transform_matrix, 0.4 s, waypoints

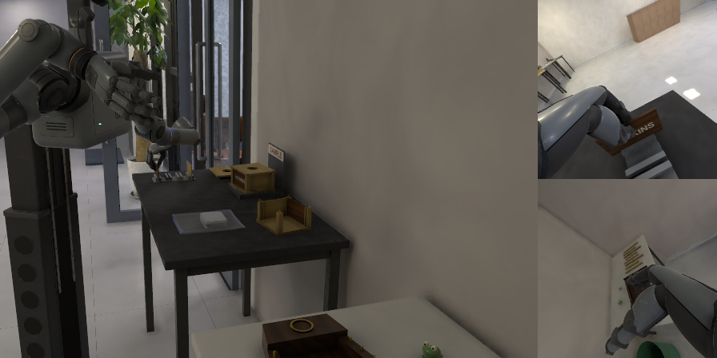R 409 -372 1351, 86 44 -27, 31 -86 -40, 96, tips 17 -13 122, 29 106 123, 6 107 125, -18 107 121. L -71 773 893, -17 19 -97, 87 49 -5, 0, tips 16 -38 123, 24 -53 125, 6 -53 124, -13 -52 121. Base. Camera 819 -1359 1460, -17 95 -26, 98 18 2
right matrix: 0.405 0.314 0.859 0.409 -0.260 -0.861 0.437 -0.372 0.877 -0.400 -0.267 1.351; gripper: 0.096; thumb: 0.017 -0.013 0.122; index: 0.029 0.106 0.123; middle: 0.006 0.107 0.125; ring: -0.018 0.107 0.121
left matrix: -0.465 0.869 -0.169 -0.071 0.850 0.491 0.191 0.773 0.249 -0.055 -0.967 0.893; gripper: 0.000; thumb: 0.016 -0.038 0.123; index: 0.024 -0.053 0.125; middle: 0.006 -0.053 0.124; ring: -0.013 -0.052 0.121
base: 0.000 0.000 0.000

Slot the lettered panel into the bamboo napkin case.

right matrix: 0.405 0.314 0.859 0.409 -0.260 -0.861 0.438 -0.372 0.876 -0.401 -0.267 1.351
left matrix: -0.467 0.868 -0.169 -0.071 0.848 0.494 0.191 0.774 0.249 -0.055 -0.967 0.955; thumb: 0.021 -0.068 0.108; index: 0.023 -0.036 0.116; middle: 0.006 -0.046 0.120; ring: -0.013 -0.046 0.119
